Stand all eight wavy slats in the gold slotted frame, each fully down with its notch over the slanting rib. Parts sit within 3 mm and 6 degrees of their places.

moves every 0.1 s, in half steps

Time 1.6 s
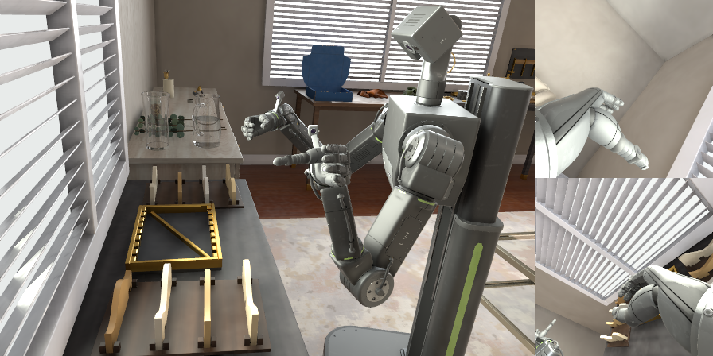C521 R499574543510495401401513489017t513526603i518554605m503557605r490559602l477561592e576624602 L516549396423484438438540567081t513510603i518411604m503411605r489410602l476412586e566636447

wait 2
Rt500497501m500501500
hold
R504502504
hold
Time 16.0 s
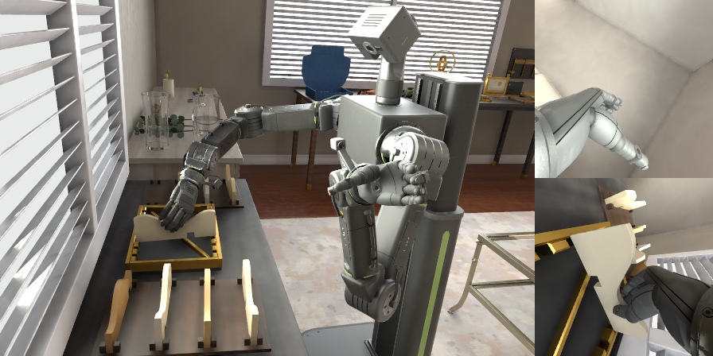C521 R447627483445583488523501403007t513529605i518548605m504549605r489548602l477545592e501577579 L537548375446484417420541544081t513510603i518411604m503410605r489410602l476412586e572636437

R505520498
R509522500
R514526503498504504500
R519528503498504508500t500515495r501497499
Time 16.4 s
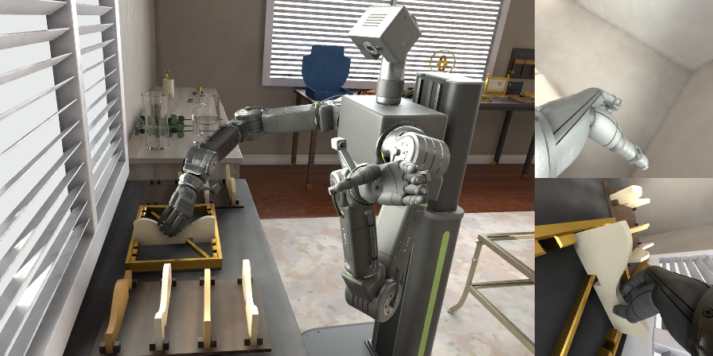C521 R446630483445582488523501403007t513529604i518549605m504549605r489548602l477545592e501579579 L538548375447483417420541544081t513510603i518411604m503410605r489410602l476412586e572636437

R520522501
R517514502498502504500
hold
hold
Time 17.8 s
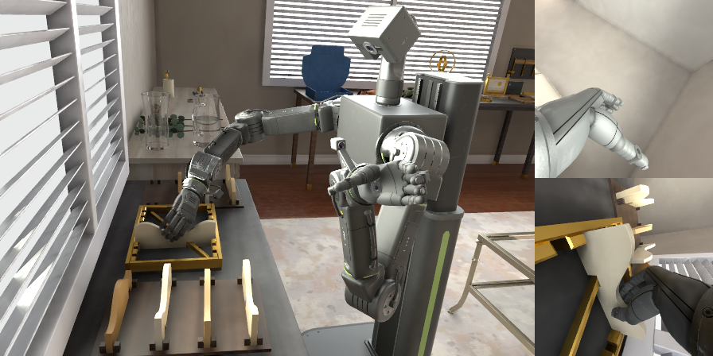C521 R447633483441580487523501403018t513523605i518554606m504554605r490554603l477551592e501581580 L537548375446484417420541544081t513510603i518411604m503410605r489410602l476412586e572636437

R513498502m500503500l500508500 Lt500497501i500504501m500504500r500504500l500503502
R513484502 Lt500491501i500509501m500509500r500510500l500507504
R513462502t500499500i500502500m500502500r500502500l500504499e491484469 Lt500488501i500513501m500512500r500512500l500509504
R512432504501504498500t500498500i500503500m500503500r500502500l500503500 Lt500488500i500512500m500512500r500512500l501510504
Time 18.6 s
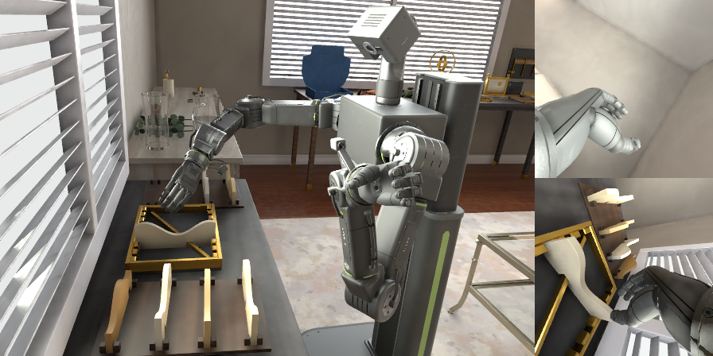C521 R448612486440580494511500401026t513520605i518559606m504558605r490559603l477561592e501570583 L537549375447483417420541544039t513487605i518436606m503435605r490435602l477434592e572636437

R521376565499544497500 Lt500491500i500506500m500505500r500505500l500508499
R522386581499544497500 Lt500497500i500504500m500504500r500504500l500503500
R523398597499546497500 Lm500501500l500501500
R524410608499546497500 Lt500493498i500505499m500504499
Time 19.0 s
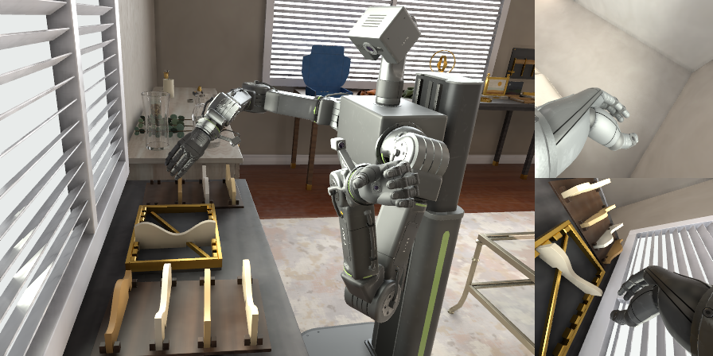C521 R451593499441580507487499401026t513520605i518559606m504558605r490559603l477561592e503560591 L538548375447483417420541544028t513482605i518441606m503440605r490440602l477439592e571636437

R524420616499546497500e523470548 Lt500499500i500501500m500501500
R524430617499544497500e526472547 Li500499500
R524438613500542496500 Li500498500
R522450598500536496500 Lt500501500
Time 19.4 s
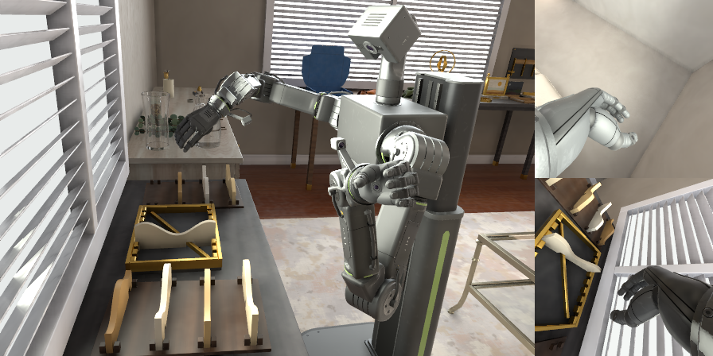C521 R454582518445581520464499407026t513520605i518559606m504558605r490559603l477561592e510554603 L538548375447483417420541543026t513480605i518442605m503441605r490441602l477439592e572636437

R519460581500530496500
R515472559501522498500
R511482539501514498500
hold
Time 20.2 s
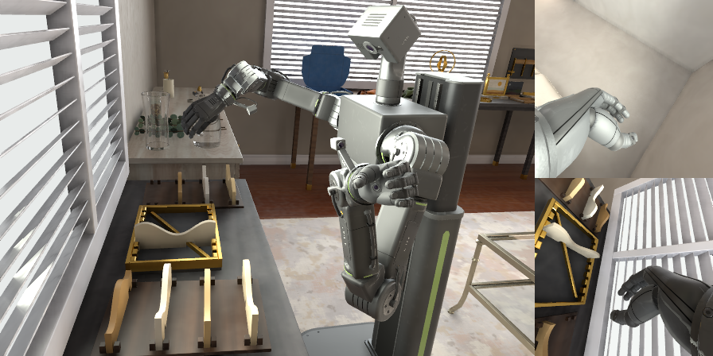C521 R456577528449582527452499412026t513520605i518559606m504558605r490559603l477561592e515551610 L537548375447483417420541544026t513480604i518442605m503441605r490441602l477439592e572636437

hold
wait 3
R505500498 L512502495
L513502496
hold
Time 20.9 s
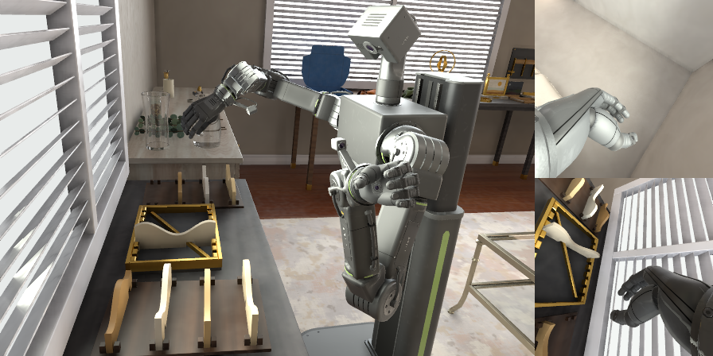C521 R456577528449582527452499412026t513520605i518559606m504558605r490559603l477561592e515551610 L538549375446484417420541544026t513480604i518442605m503441605r490441602l477439592e572636437

R505500498 L511502496499498502500
hold
hold
L509502496502500501500
L506502496
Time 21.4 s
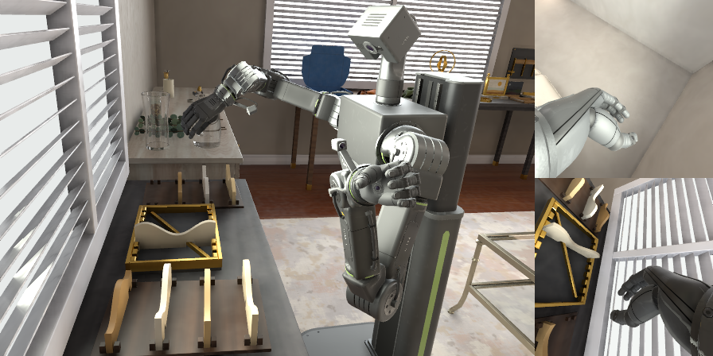C521 R456577528449582527452499412026t513520605i518559606m504558605r490559603l477561592e515551610 L538548375447483417420541543026t513480604i518442605m503441605r490441602l477439592e572636437

L496494500497504501500
L467476512486514502500
L421452532469526500500
L364432561448544496500
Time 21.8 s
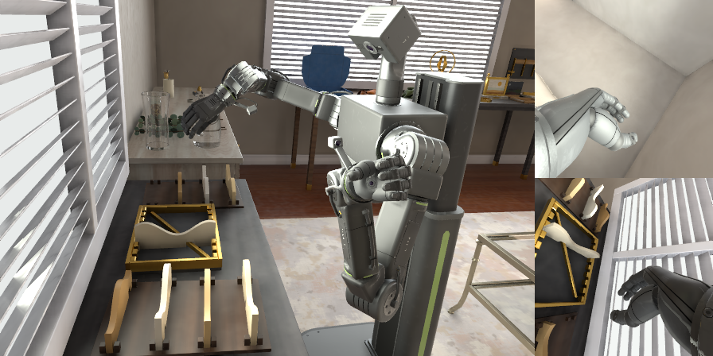C521 R456577528449582527452499412026t513520605i518559606m504558605r490559603l477561592e515551610 L533545377443478421422544545026t513480604i518442605m503441605r490441602l477439592e572635435

L309424603430564492500e465462440
L261438653415586482500e467450423
L233474703407608471500e465438410
L230524737406626455500e458424409
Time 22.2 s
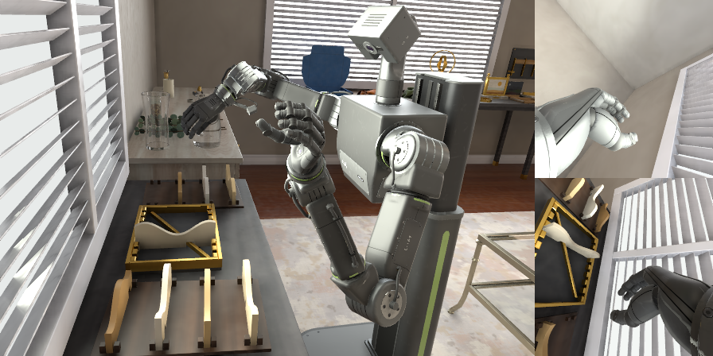C521 R456577528449582527452499412026t513520605i518559606m504558605r490559603l477561592e515551610 L498533399417458463444568548026t513480604i518442605m503441605r490441602l477439592e569629424

L250578750413636438500e448412413
L286632732425638417500e439402422
L326688685441628391500e437394430
L370728616453606366500e435398447
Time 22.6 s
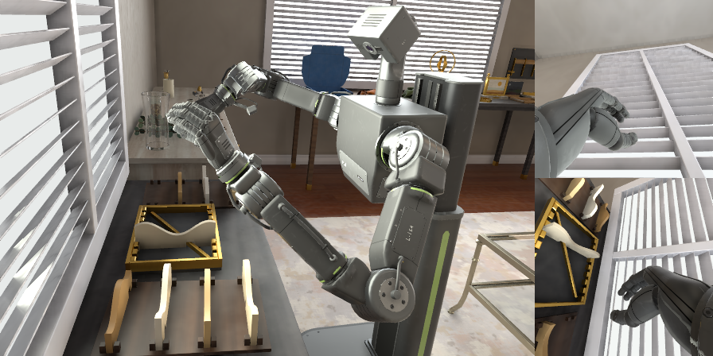C521 R456577528449582527452499412026t513520605i518559606m504558605r490559603l477561592e515552610 L459551439410492544507595531026t513480604i518442605m503441605r490441602l477439592e566614408

L419734544465578352500e437406466
L461712480476548349500
L495674435486522356500
L520628407493502368500
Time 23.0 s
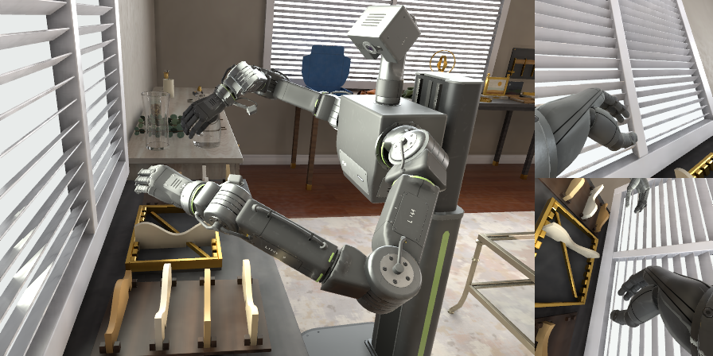C521 R456577528449582527452499412026t513520605i518559606m504558605r490559603l477561592e515551610 L449588444453557568578562502027t513480604i518442605m503441605r490441602l477439592e563599399

L534588398496488388500
L539556405497482409500
L538532425496482433500
L531516453498486456500
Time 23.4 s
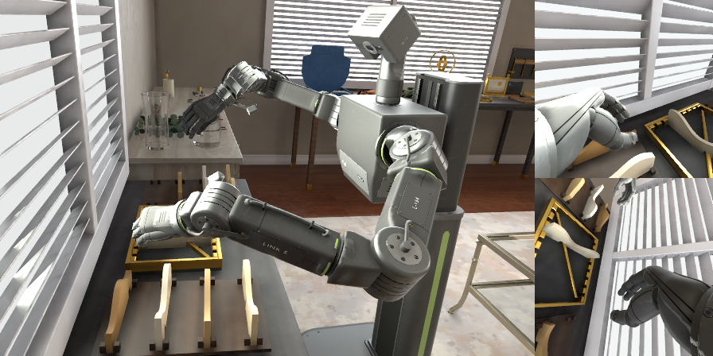C521 R456577528449582527452499412026t513520605i518559606m504558605r490559603l477561592e515551610 L454601428486575565599511508026t513480604i518442605m503441605r490441602l477439592e563589394

L522506480
hold
L510496507498502499500
L508494511
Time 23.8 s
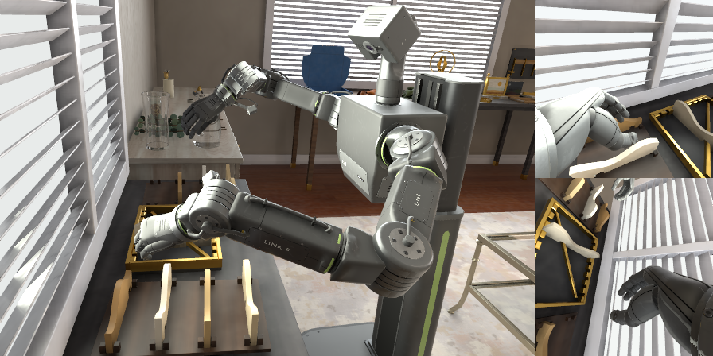C521 R456577528449582527452499412026t513520605i518559606m504558605r490559603l477561592e515551610 L456602423492576564599500513026t513480604i518442605m503441605r490441602l477439592e563587393

hold
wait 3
L507492517
L506492519
hold
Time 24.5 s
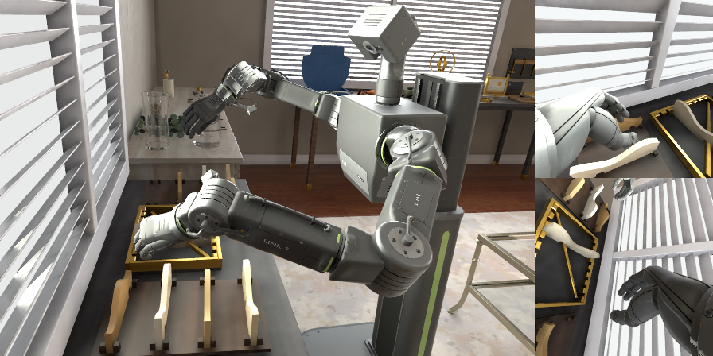C521 R456577528449582527452499412026t513520605i518559606m504558605r490559603l477561592e515551610 L456602423492576564599500512026t513480604i518442605m503441605r490441602l477439592e563587394

L505492516
hold
hold
L509494513
L509496513
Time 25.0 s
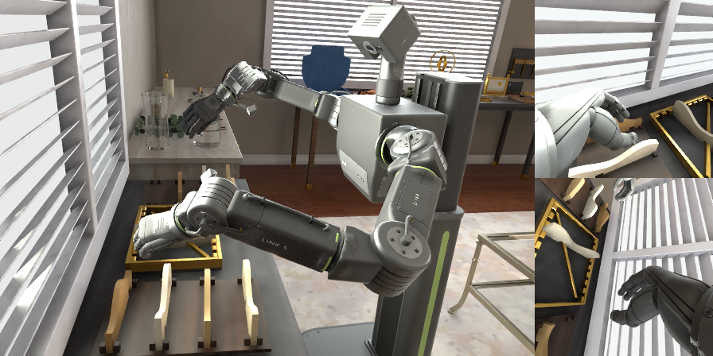C521 R456577528449582527452499412026t513520605i518559606m504558605r490559603l477561592e515551610 L456602424492576564599500513026t513480604i518442605m503441605r490441602l477439592e562586394

L509508513
L509524513e452514529
L509554513
L509582513
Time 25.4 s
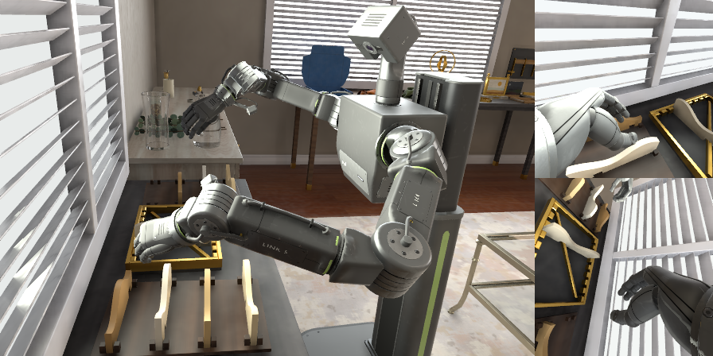C521 R456577528449582527452499412026t513520605i518559606m504558605r490559603l477561592e515551610 L456606424492576564599500512026t513480604i518442605m503441605r490441602l477439592e563587394

L509602513
L508604515
L508590515
L508572515t500499500i500501500m500502500r500502500l500501500
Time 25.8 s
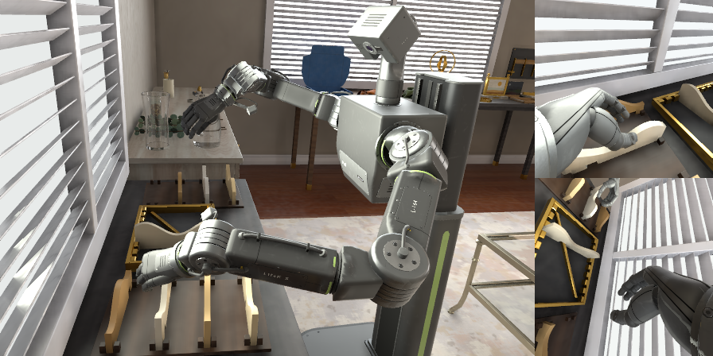C521 R456577528449582527452499412026t513520605i518559606m504558605r490559603l477561592e515551610 L456622424492576564599500512026t513480604i518442605m503441605r490441602l477439592e564594395

L506550514t500495500i500504500m500505500r500505500l500505500
L506532514m500505500r500505500
L507516513t500496500i500504500m500505500r500505500l500505500
Lt500496500i500504500m500505500r500505500l500505500
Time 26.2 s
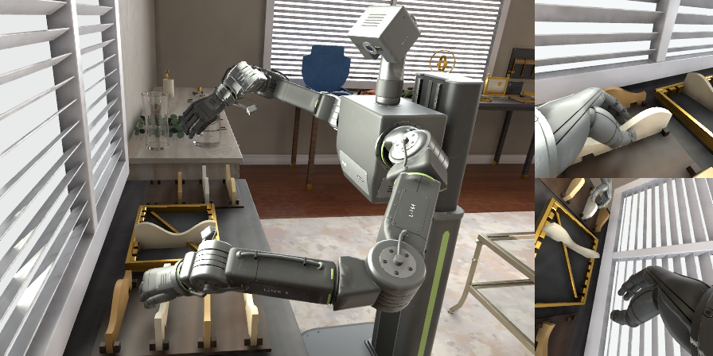C521 R456577528449582527452499412026t513520605i518559606m504558605r490559603l477561592e515551610 L456630424492577564599500512018t513476604i518445605m503446605r490446602l477444592e564597397

L508496515500504504500i500504500m500505500r500505500l500505500
Lt500496500i500505500m500505500r500505500l500505500
Lt500496500i500505500m500505500r500505500l500506500
Lt500501500i500505500m500501500r500506500l500506500
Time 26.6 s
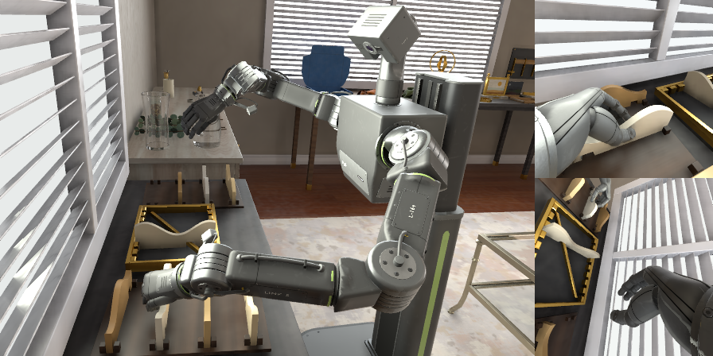C521 R456577528449582527452499412026t513520605i518559606m504558605r490559603l477561592e515551610 L456631424492576564599500512011t513473605i518450605m503451606r489451602l477449592e564597397

Li500505500r500500499l500506500
Lt500494498i500502499m500503498r500502499
L508486515t501486496i500503498m500504498r500502499l500501500
L508472515t502481494i500504497m500505498r500502499l501502499
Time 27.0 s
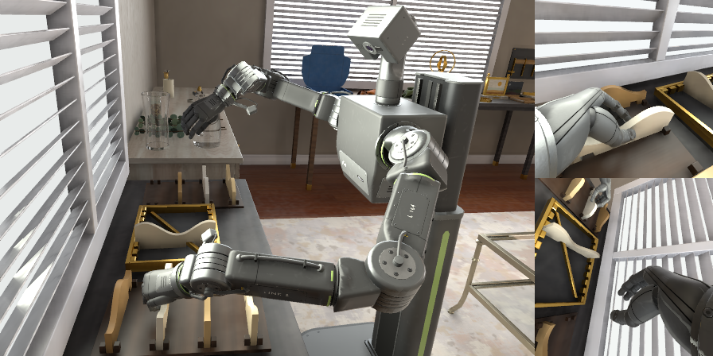C521 R456577528449582527452499412026t513520605i518559606m504558605r490559603l477561592e515551610 L456631424492576564599500512009t513474604i518453605m503453605r489453602l476454593e564597397

L507456513498498504500i499506497
L508438511499490502500i499506498r501503499
L508424506499480502500m501506498
L509414505499468502500r501503499e470468501
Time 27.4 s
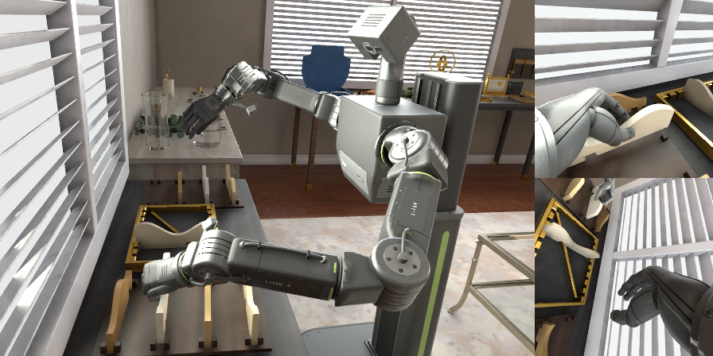C521 R456577528449582527452499412026t513520605i518559606m504558605r490559603l477561592e515551610 L456624424489577563599500517007t513472604i517452605m503452606r489452602l476453592e566594395

L507406499497458501500
L504406493497454501500t500485495i500508497
L496414482497454501500
L487432469499456502500
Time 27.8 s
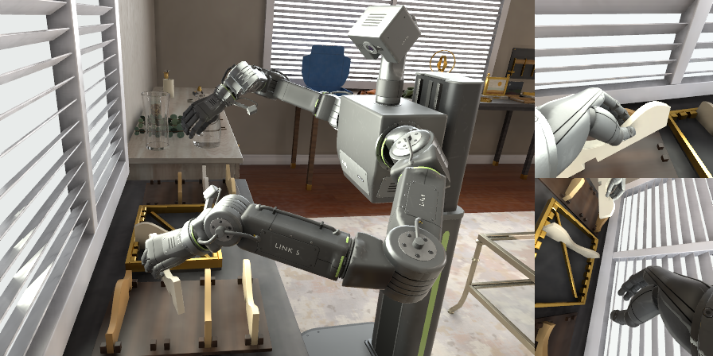C521 R456577528449582527452499412026t513520605i518559606m504558605r490559603l477561592e515551610 L455610422475578558592500539007t514472604i517451605m504453606r490454602l477456592e568587391

L481454459499460502500r499500500
L480474456499466502500
L483488462499472502500
L489496472499480502500
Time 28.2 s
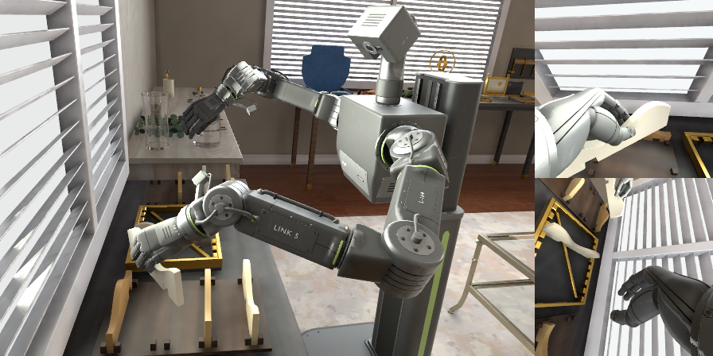C521 R456577528449582527452499412026t513520605i518559606m504558605r490559603l477561592e515551610 L451605416465578552584501555007t514472604i517451605m504453606r489454602l477456592e566585392

L495498484499486502500
Lt499486495m500506497r501501500
hold
hold
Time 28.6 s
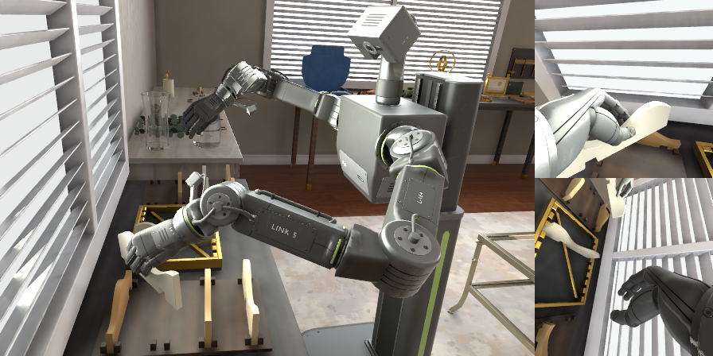C521 R456577528449582527452499412026t513520605i518559606m504558605r490559603l477561592e515551610 L450605412461578548579501562007t514472604i517451605m504453606r490454602l477456592e566585392

hold
hold
B499496500
B496487500
Lt498486495 B492476500
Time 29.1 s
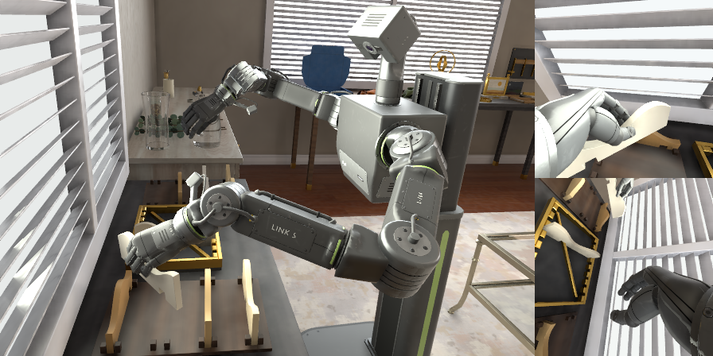C521 R456577529449582527452499412026t513520605i518559606m504558605r490559603l477561592e515551612 L450605413461578549579501562007t514472604i517451605m504453606r490454602l477456592e566585394

B489465500
L509490518 B486455500
L507492517 B483447500
L505494516 B481441501
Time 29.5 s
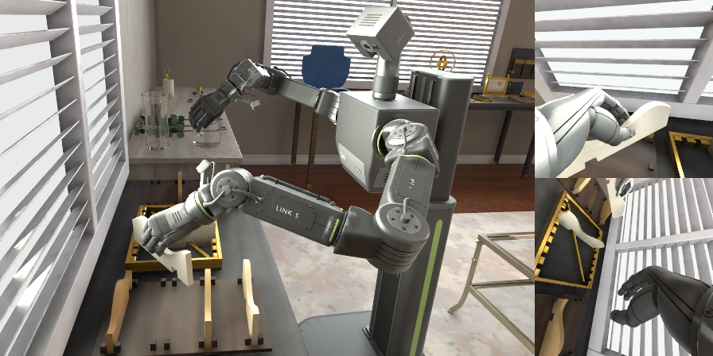C521 R458577545449582527452499412026t513520605i518559606m504558605r490559603l477561592e517551630 L452604429461578548578501562007t513472604i517452605m504453606r490454602l477456592e567585412

L502502505 B477436501
L494514490501498498500 B473434501
L488518489 B472433500
B475434500
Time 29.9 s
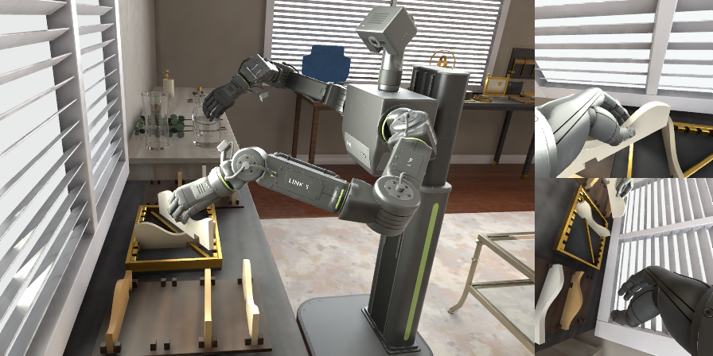C521 R465575576448581527452498412026t513520605i518559606m504558605r490559603l477561592e519553656 L459602461460578548579502561007t513472604i517452605m504453606r490454602l477456592e568587442

B481437500
L482514495499498497500 B485442500
L495506497 B488449500
B490457500
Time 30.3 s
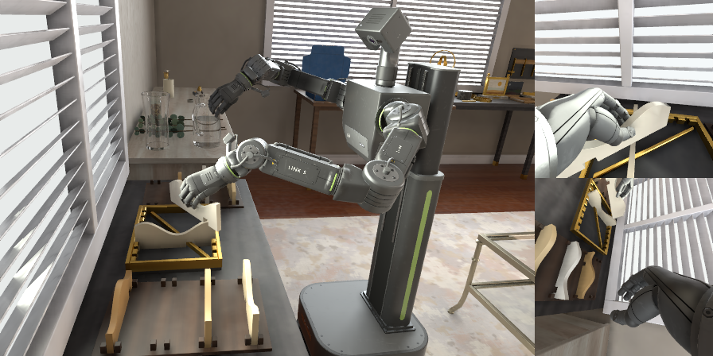C521 R466577600449582527452499412026t513520605i518559606m504558605r490559603l477561592e522553680 L460605485461578548578501562007t513472604i517452605m504453606r490454602l477456592e570587469

B492467500
B494477499
R502500492 B497488500
hold
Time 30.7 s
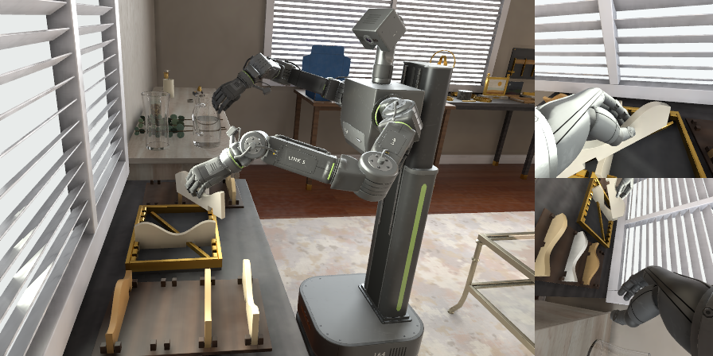C521 R467577613449582526452499412026t513520605i518559606m504558605r490559603l477561592e523553691 L460604497461579548578501562007t513472604i517452605m504453606r490454602l477456592e570587480

L504502493
Lt497486495m500507496l501501500
hold
hold
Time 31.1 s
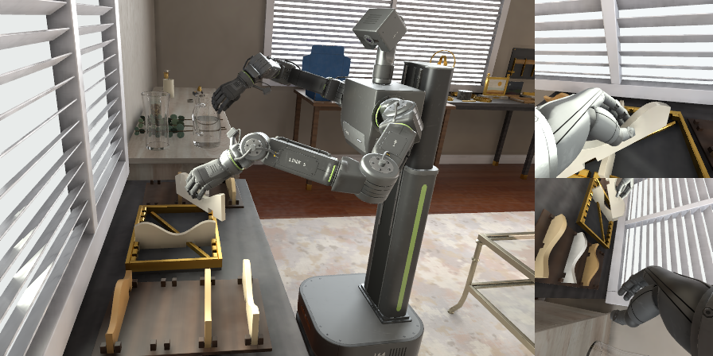C521 R467577611449582527452499412026t513520605i518559606m504558605r490559603l477561592e523553690 L461605496461579548578501562007t513472604i517452605m503453605r490454602l478456592e571587479

hold
hold
L499500497500494500500
L499500493498486499500
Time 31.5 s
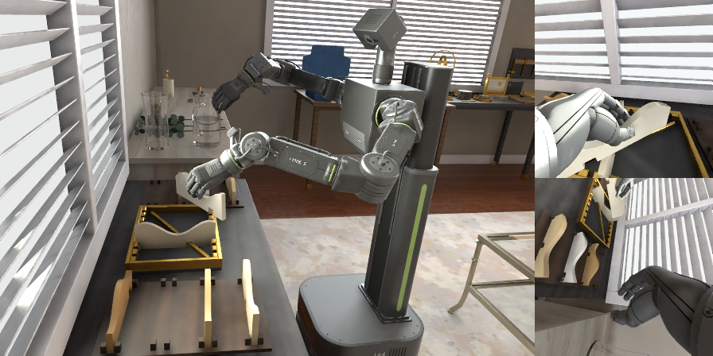C521 R467577611449582527452499412026t513520605i518559606m504558605r490559603l477561592e523553691 L461605496461579548578501563007t513472604i517452605m503453605r490454602l478456592e571587479

L494500486497474501500
L490500479496464500500
L487500473496458500500
L486500470496454500500
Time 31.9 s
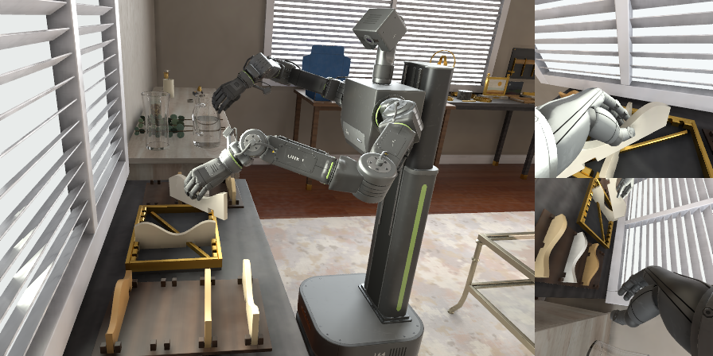C521 R467577611449582527452499412026t513520605i518559606m504558605r490559603l477561592e523553691 L459605492454579539567502574007t513472604i517452605m503453605r490454602l478456592e569588480

L486500470494452499500r499500500l500501500
L486500470494450499500
L485498472494450499500
L484498470496452500500
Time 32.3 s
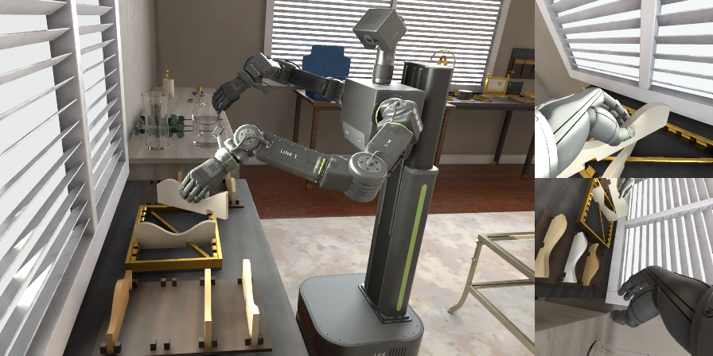C521 R467577611449582527452499412026t513520605i518559606m504558605r490559603l477561592e523553691 L456605487446581524545504589007t513472604i517452605m503453605r489454602l477456592e564589484

L484500470496452500500r501502499
L484502470494452499500
L483500471494452499500
L483500471494452499500e443480543
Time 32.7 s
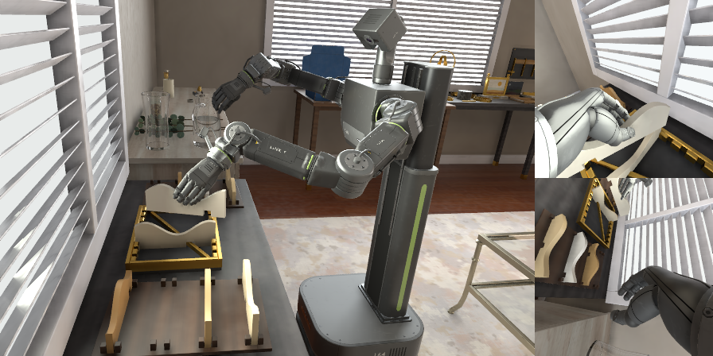C521 R467577611449582527452499412026t513520605i518559606m504558605r490559603l477561592e523553691 L453605481442581507521506598007t513472604i517452605m503453605r490454602l477456592e557589489

L482502473494454499500e444474544
L483504476496456500500e448454536
L488512476496466500500e459458528
L489520477497478501500e469468520
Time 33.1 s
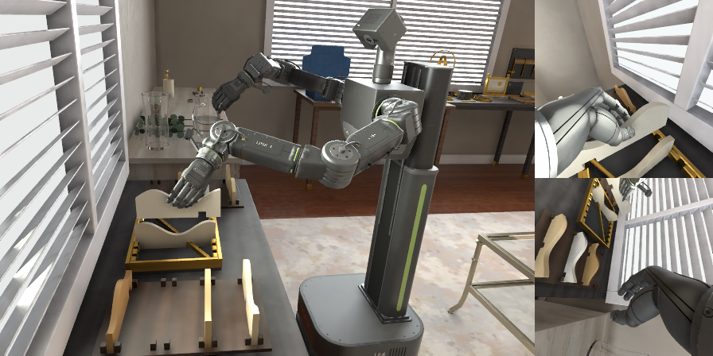C521 R467577611449582527452499412026t513520605i518559606m504558605r490559603l477561592e523553691 L450606477443581491497508600007t513472604i517452605m503453605r490454602l477456592e550584494

L495526484
L498526490
L502520496
hold
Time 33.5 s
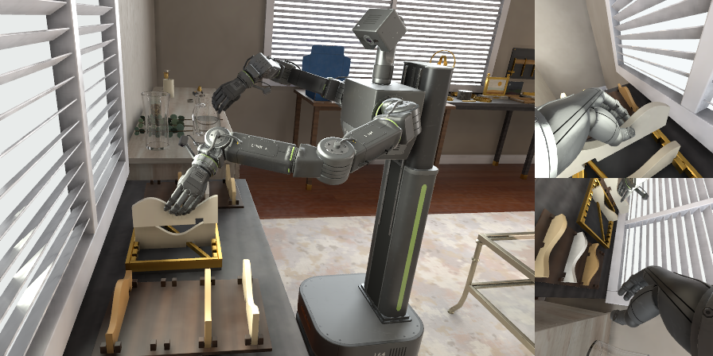C521 R467577611449582527452499412026t513520605i518559606m504558605r490559603l477561592e523553691 L449609474443581488492509599007t513472604i517452605m503453605r490454602l477456592e548584496

hold
hold
Lt499486496r500501500l500501499
hold
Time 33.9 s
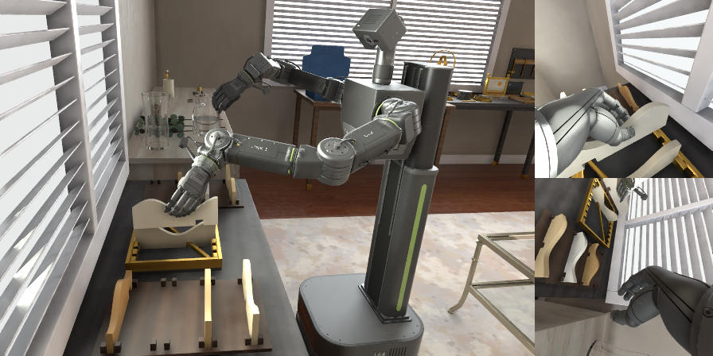C521 R467577611449582527452499412026t513520605i518559606m504558605r490559603l477561592e523553691 L449610474443581488492509599007t513472604i517452605m503453605r490454602l477456592e548584496

hold
hold
L503500499
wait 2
L500514500505502498500
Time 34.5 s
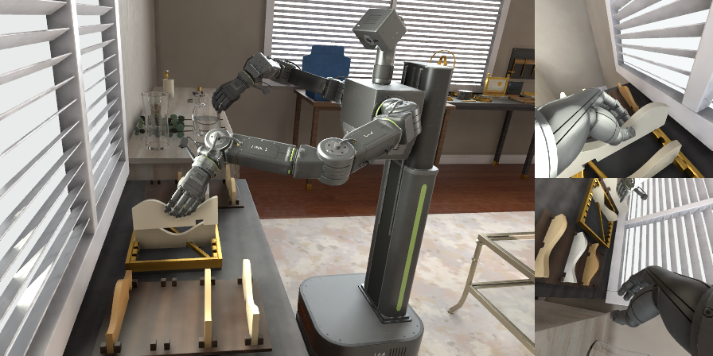C521 R467577611449582527452499412026t513520605i518559606m504558605r490559603l477561592e523553691 L449610474443581488492509599007t513473605i517452605m503454605r490454602l477457591e548584496

L498528499510504498500
L496544498513504497500
L498550499512504499500
L500552500
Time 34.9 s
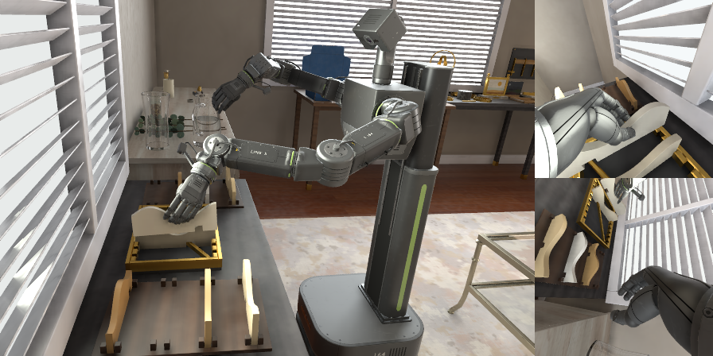C521 R467577611449582527452499412026t513520605i518559606m504558605r490559603l477561592e523553691 L448616474444582494494503600007t513473605i517452605m503454605r490454602l477457591e548586497

L502550501
L502544501
L502540501
L497532501t500485495i500506498m501505497
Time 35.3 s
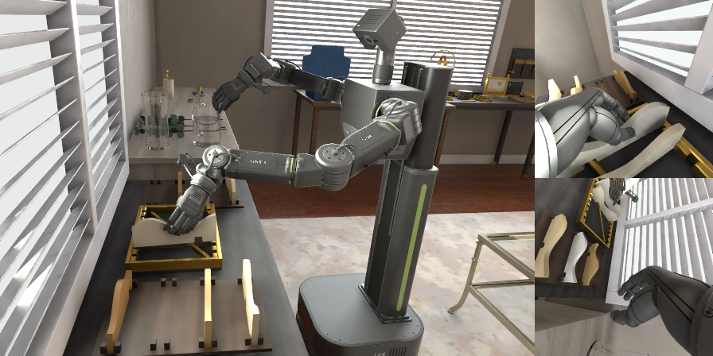C521 R467577611449582527452499412026t513520605i518559606m504558605r490559603l477561592e523553691 L448623474444582496495502600007t513473605i517452605m503454605r490454602l477457591e548589498

L494524499
L495522502
L498524499499500502500
L503530499499500506500
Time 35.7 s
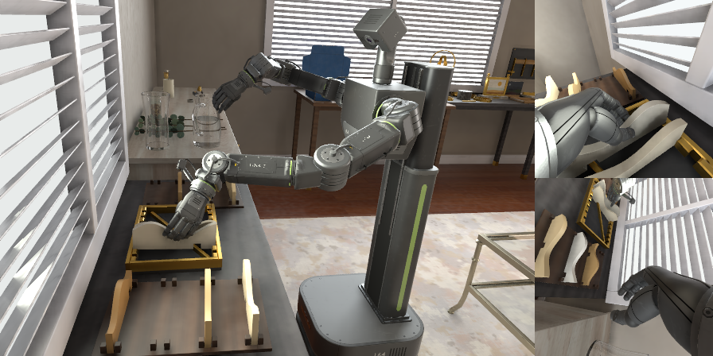C521 R467577612449582527452499412026t513520605i518559606m504558605r490559603l477561592e523553691 L448626474444582496495502600007t512473605i518452605m504454604r490455602l477457591e547590499

L507530499497500510500
L509526500497500510500
hold
hold
